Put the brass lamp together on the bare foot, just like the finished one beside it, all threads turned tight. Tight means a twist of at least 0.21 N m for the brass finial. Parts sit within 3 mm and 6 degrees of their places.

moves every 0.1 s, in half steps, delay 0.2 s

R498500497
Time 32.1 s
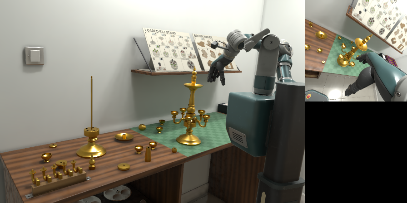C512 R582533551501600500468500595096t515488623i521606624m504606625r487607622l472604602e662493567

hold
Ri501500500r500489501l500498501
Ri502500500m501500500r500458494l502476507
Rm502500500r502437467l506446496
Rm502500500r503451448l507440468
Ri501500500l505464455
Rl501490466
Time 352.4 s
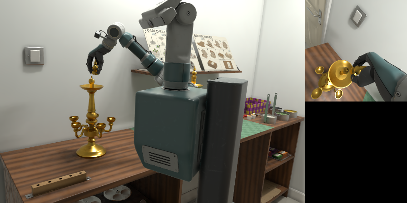C512 R434529553498600499414499551022t516530624i524567625m506567625r490542556l478542551e521531542

R495500484
R498500491499500498500
R500500497
R500502497
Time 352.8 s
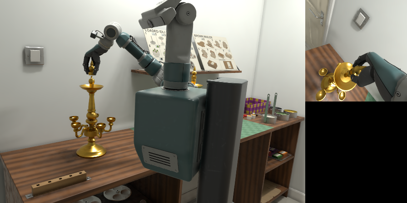C512 R431530548498600500414499551022t516530624i524567625m506567625r490542556l478542551e519531542

R502504499
R502506499
R502506499
R502504496m499490496r500501500
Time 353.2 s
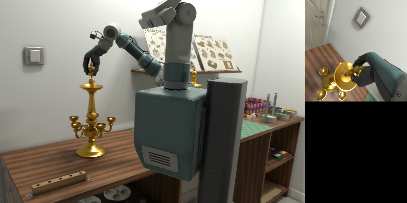C512 R431531548499600499414500551022t516530624i524567625m506567625r490542556l478542551e519532542

R501500494
hold
hold
hold
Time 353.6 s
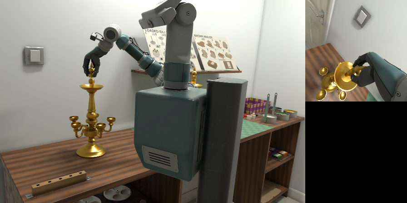C512 R431532548499600499414500551022t516530624i524567625m506567624r490543556l478542551e519532542

R500500497
R502504496501504502500
R502502496501520502500
R502500496500540500500
R499498496499564498500
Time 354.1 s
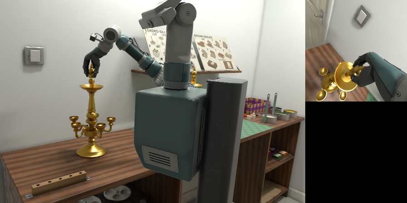C512 R431533548498600499415499553022t516530624i524567625m505567624r490543556l478542551e520533542

R499500496499584498500e463472486
R498500494499594498500e463450478
R499500493500596500500e462430471
R499502493500590497500e464422464
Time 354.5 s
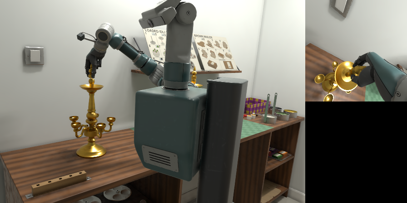C512 R431533548498600499451500587022t515530624i524567625m505567624r490543556l478542551e515529540

R498502494500584497500e469406453
R498502494499574498500e472410448
R501502494500560500500e473430453
R501500494500538500500e481460469
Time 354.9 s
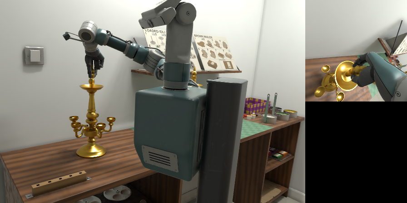C512 R431533548499600501513499599022t515530624i524567625m505567624r490543556l478542551e507513533

hold
hold
hold
R501502494497488500500t501512496i499493498m500493497e510494500
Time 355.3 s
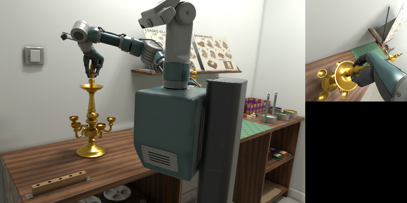C512 R431533548499600502536498593022t515530624i524567625m505567624r490543556l478542551e504502526

R500502497499476498500t500503500i500498500m500498500e520484500
R500500497499470498500t500499500i500501500m500501500e526482500
R499500498499464498500t499499500i500501500m500502500e529486505
R499500498500436500500t499499500i500502500m500502500
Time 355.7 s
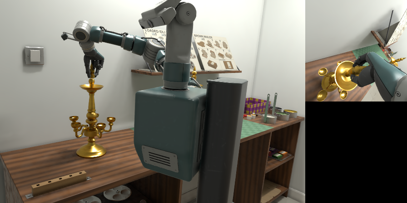C512 R431532548499600501526499597024t516529624i524568625m505568625r490543556l478542551e506500526

R500500497500406500500t499498500i500502500m500502500e578518541
R503498498500390503500t500492500i500505500m500505500r500499502l500499501
R502496496500386503500t500491500i500503500r500500504l500499503
R502496496501384502500t500494500i500502500m501502500r500499504l500499503
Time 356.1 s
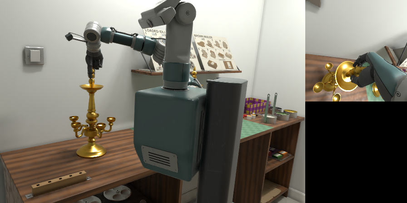C512 R430533548500600500474500597029t515526624i524570625m505571625r490543556l478542551e517500530

R499496496501384502500t500498500r500499503l501499506
R499496496500388503500r500497504
R500496497500390503500t500503500i500498500m500499501r500498505l501499504e504540515
R502498499500392503500t500505500i500496500m500496501
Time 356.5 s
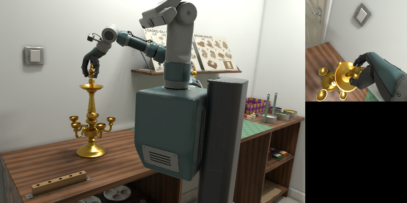C512 R431533548501600500411501545039t515519624i524573625m506574625r490541561l478540556e530510538

R502498499500392503500i500496500
R500498497501408502500t500504500i500496500m500495500
R501498494501428502500t500503500i500496500m500494500e449504490
R502498496501458502500t500499500i500496500m500494500
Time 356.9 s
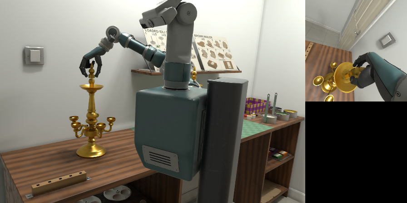C512 R431533548500600499405500470031t515524624i524569625m506570626r490540565l479539559e526517540

R502498496501484502500t499499500i500496500m500494500
R502500496i500495500m500494500
R502500496500500500500i500495500m500499499
Ri500495500
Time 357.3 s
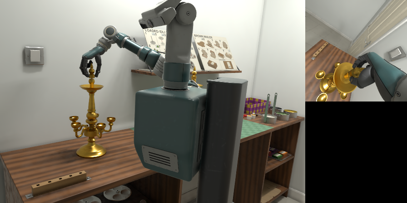C512 R430533548500600499415499447027t516522624i524564625m506564626r490540565l479539559e519518539

R503500498502510499500t500504500i500499500m500497499
R503500498502520499500t501510498i499497498m500493498r500501499l500500499
R505498496500526500500t501514497i498495498m500492498r500500497l501500497
R505498496500530500500t502515497i498494498m499491497r500500497
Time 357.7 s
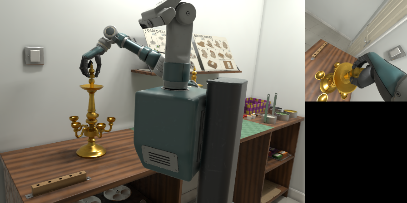C512 R430533548500600500413500451025t515523625i524562626m506563626r490540565l479539559e520518539

R505498496500556500500t502515496i499493498m499489496r500500497l501501497
R505500496499586498500t502516496i499492497r500500497e551484503
R505500496499604498500l500500498
R503500495499610498500i498491497m500488495r500501497l500500498
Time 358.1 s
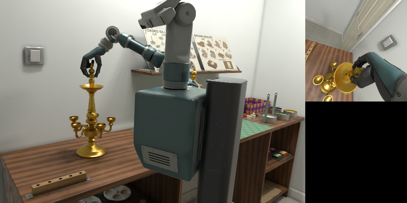C512 R431533548500600499402500481022t515525624i524562625m506563626r490540562l479540556e526518540

R503500495500612500500m500487495l500500498
R503500495500614497500e476456479
R505502493500616497500t503514496r500501498l500501498
R504502492500616497500e435448462
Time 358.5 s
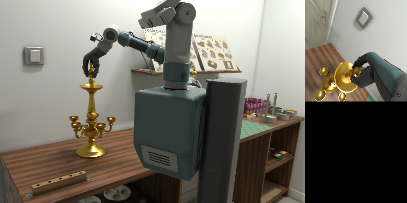C512 R430533549499600499418499557022t514526624i524562625m506564626r490541559l479540553e531512539

R504502492499616498500e420454456
R504502492498616497500r499501499l500501499e407466453
R504504492499600496500e413474451
R503504490499578496500t500513497m499488496r500501499e431476455
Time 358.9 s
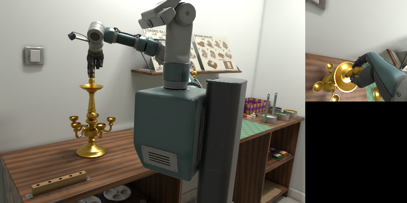C512 R431533549498600500487500599022t517526624i524563625m506564626r490542557l478541552e520501532

R503502490499536498500t500507499i499495499m500495499e467488475
R503502490499486498500t499500500i500501500m500501500r500499501e511500504
R503502490500438500500t500499500r500499501e551510529
R501502492500406500500t499498500i500501500m500501500e575520543
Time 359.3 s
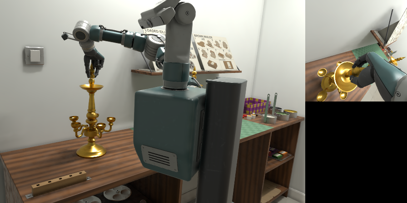C512 R431532549499600501529499596023t517526624i524563626m506564626r490542556l478542551e507496524

R499500493500388500500t499497500i500500499m500502500
R497500492500384500500t500496500i500501500m500503500e583544547
R499498493501384502500t499496500i499506499m500508499r500499504l500499501e572548540
R502496493501384502500t499498500l501498505
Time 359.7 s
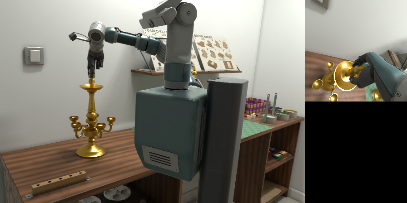C512 R431533549500600500462500593029t517523624i525567626m506567626r490541557l478542551e521500531

R502496496500386503500t499500500i499504500l500499504
R502498499500388503500m501500500r500501504l501498504e512546521
R502498499500390503500t499506500i500496500m500495500r500500506l501499505
R500496497501390504500t499505500i500495500
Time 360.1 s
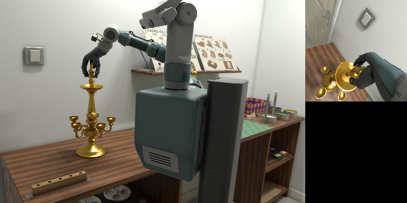C512 R431533548501600499406501535038t516521624i523573625m506574625r490541561l478540555e532510538

R500498497500400503500t499504500i500495500m500495500
R499500496501420502500t500504500i500495500m500495500e444508493
R501500494501446502500t500499500i500495500m500495500
R502498496501474502500i500495500m500495500
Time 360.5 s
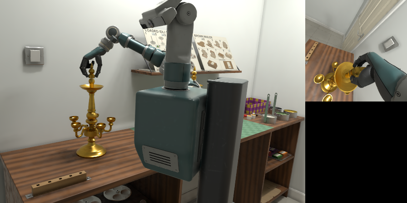C512 R431533548500600499407500462028t515525624i523568625m506568625r490540566l479539560e525516540

Ri500495500m500500499
Ri500495500m500501500
Rt500506499i500498499m500496499r500500499
Rt500512497i499496498m500493498r500500497l500500498
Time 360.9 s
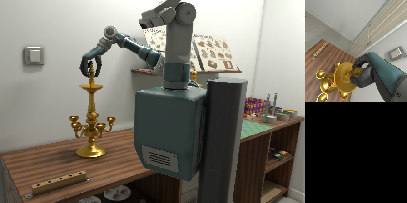C512 R431533548500600499415499447026t516524624i524563626m506566625r490540566l479539560e520516539

Rt500510498m500494498
R502498496500510500500t500510498i499495498r500500497l501500497
R500498497500522500500t500511497i499494498m499493497r500500497
R502498499500528500500m499493498r500500497l501501497
R500498500500532500500t501512497r500500497
